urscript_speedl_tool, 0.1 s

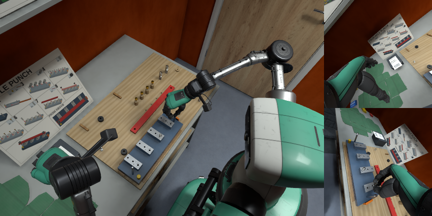R 118 833 527, 0 100 0, -98 0 -19, 5, tips 15 36 124, 24 57 126, 6 55 125, -10 42 59, -22 41 53. L -189 593 191, 0 100 0, 83 0 -56, 96, tips 15 12 123, 21 -106 124, 4 -106 125, -13 -107 122, -28 -104 102. Base. Camera 1813, 7 83 56, 100 -8 0

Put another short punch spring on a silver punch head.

speedl(in_tool([0.002, 0.003, 0.099, 0.00, 0.00, 0.00]), a=5) # right
rq_move(255) # right
set_thumb([0.000, 0.000, 0.000]) # right
set_index([0.000, 0.000, 0.000]) # right
set_middle([0.000, 0.000, 0.000]) # right
set_ring([0.000, 0.000, 0.000]) # right
set_little([0.000, 0.000, 0.000]) # right
speedl(in_tool([0.000, 0.000, 0.000, 0.00, 0.00, 0.00]), a=5) # left
rq_move(0) # left
set_thumb([0.000, 0.000, 0.000]) # left
set_index([0.000, 0.000, 0.000]) # left
set_middle([0.000, 0.000, 0.000]) # left
set_ring([0.000, 0.000, 0.000]) # left
set_little([0.000, 0.000, 0.000]) # left
set_base([0.000, 0.000, 0.00])
